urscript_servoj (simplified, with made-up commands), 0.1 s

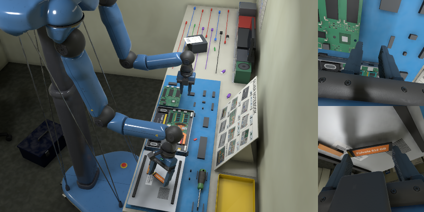R joints 9 9 87 -23 -106 -70, 437 -356 61, -22 -34 -91, 84 -54 0, 79. L joints 0 7 99 0 -106 -90, 476 214 91, 0 0 -100, 100 -1 0, 32. Torso joints 806. Base. Camera 618 -1194 1259, -15 73 -67, 98 19 -1
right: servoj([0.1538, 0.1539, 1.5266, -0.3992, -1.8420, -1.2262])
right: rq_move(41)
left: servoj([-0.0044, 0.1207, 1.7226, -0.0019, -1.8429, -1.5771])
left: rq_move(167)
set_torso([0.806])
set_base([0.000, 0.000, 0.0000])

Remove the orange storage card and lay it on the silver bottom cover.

right: servoj([0.1717, 0.1548, 1.4971, -0.4194, -1.7929, -1.2762])
right: rq_move(63)
left: servoj([-0.0039, 0.1212, 1.7216, -0.0021, -1.8427, -1.5776])
set_base([0.000, 0.000, -0.0001])
